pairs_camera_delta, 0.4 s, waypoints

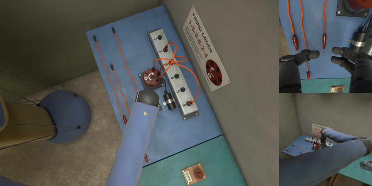R 41 105 1016, 9 23 97, 94 -35 0, 32, tips 0 -28 159, 15 27 160, -15 27 160. Base. Camera 1121, 0 -18 -98

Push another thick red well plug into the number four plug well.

position x=-4 y=+11 z=+38 rotation rx=-3.9 ry=+1.9 rz=-0.9 grip=+1 thumb thumb_x=+0 thumb_y=+0 thumb_z=+0 index index_x=+0 index_y=+0 index_z=+0 middle middle_x=+0 middle_y=+1 middle_z=+0 | base forward=+0 left=+0 turn_left=+0.0
